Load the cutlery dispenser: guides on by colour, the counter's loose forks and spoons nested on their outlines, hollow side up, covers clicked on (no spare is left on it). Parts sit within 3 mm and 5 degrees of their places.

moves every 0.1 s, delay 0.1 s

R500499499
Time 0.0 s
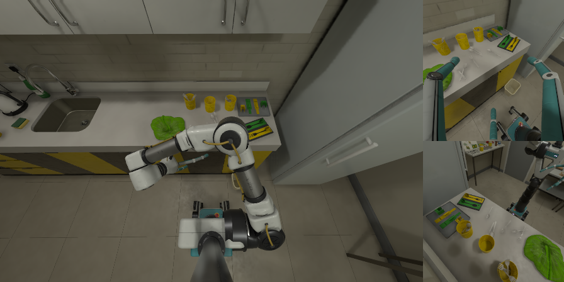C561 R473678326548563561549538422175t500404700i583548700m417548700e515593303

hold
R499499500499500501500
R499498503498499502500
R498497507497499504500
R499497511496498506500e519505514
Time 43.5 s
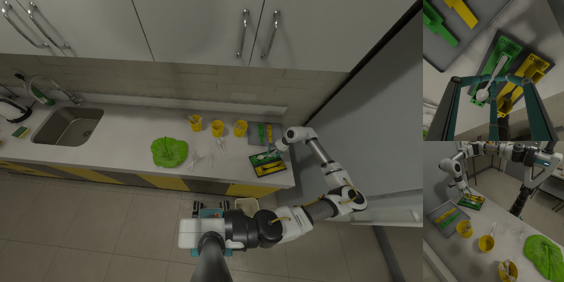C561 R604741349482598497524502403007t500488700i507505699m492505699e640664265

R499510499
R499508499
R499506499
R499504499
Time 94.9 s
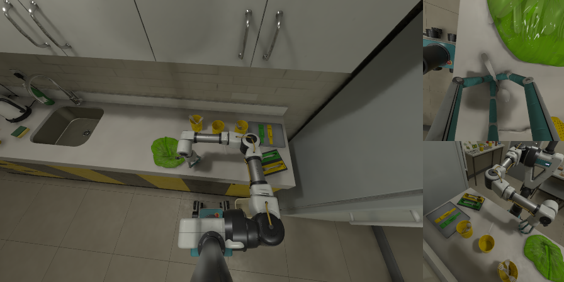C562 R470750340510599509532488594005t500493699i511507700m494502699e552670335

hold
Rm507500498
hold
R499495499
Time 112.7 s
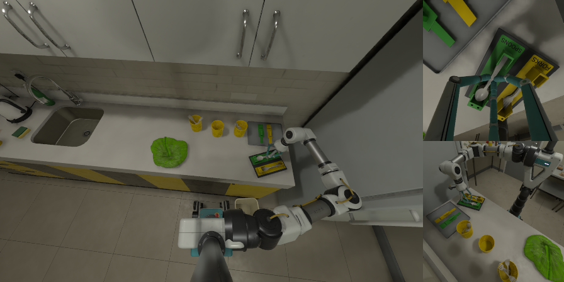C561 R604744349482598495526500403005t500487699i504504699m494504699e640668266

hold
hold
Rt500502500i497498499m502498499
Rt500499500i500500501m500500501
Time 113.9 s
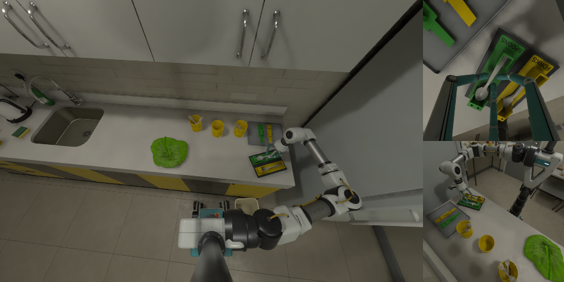C561 R604744349482598495526500403023t500479699i514509699m486509699e640668266

hold
hold
R499491499t500497500i503501500m497501500
R499482499500500499500
R498472500505503496500
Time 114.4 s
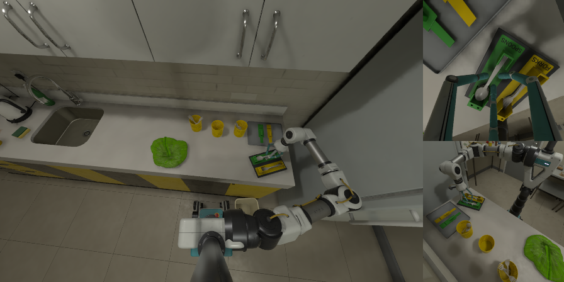C561 R604744349482598495526500403027t500480699i517510699m483510699e640668266

R498467501511506491500
R498470504520512484500
R499477507528518479500
R499485512533524480500
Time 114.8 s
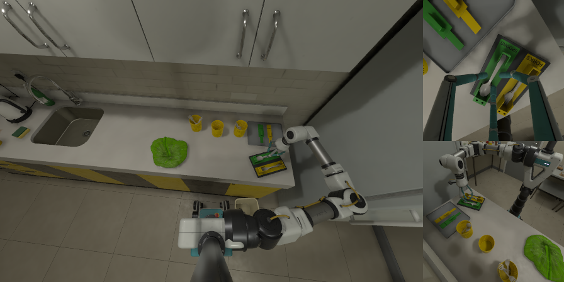C562 R604735351491599507520509402032t500477699i519511699m481511699e641664262

R500488517535527484500
R503490525532532495500
R505491533527536505500
R509492540521540515500
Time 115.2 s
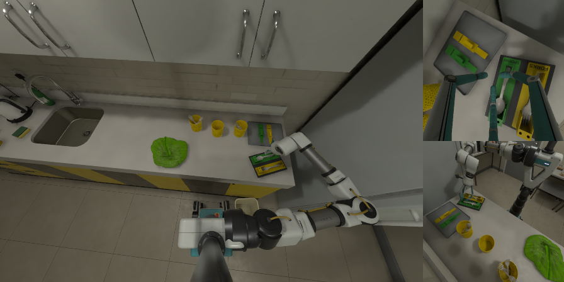C561 R607730359518589542496544410032t500477699i519511699m481511699e643661255

R510494543517541521500
R512496544515541524500
R512498543515541525500e493511524
R512500543514541525500e492511526
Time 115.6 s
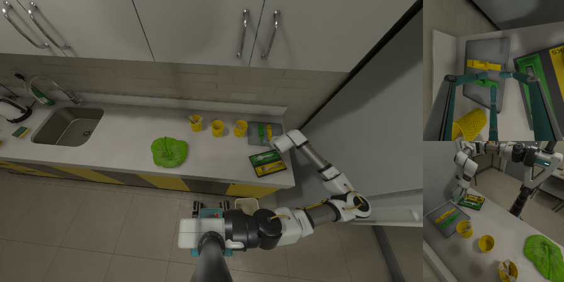C561 R611727374523583552447555435032t500477699i519511699m481511699e642664261

R511502543512540526500e490510529
R511503543503538526500e485513539
R511503540493535527500
R510503534482530525500
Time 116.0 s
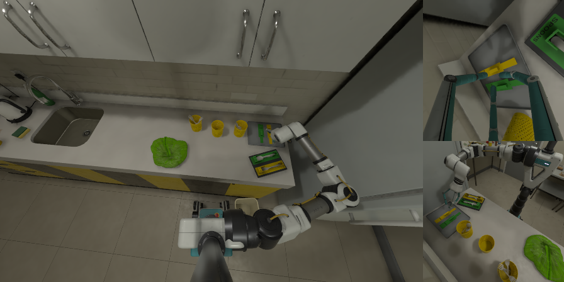C561 R615729389523583551411539476032t500477699i519511699m481511699e638668272

R508504529476524522500
R505505522474519518500
R503506518475515514500
R502508513477512511500
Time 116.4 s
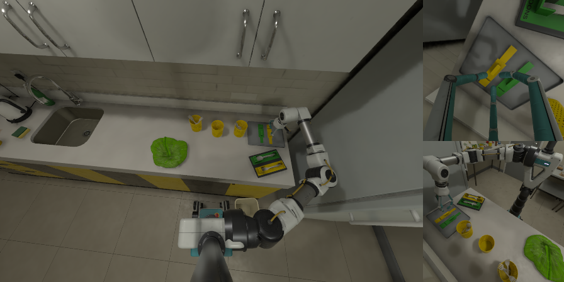C562 R618731398510597523400510501032t500477699i519511699m481511699e626671294

R501510507484508507500
R501511502491504503500
R501508498497502501500
R501504498
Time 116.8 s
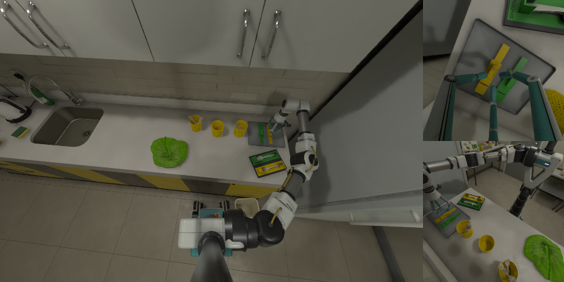C562 R618735400500600501401500511032t500477699i519511699m481511699e613669309

hold
hold
hold
hold
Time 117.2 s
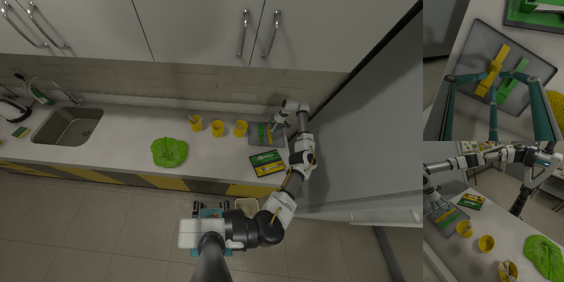C562 R619737400499600500401499512032t500477699i519511699m481511699e612669310

hold
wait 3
R499503497500499500500
R499509496
R499515495
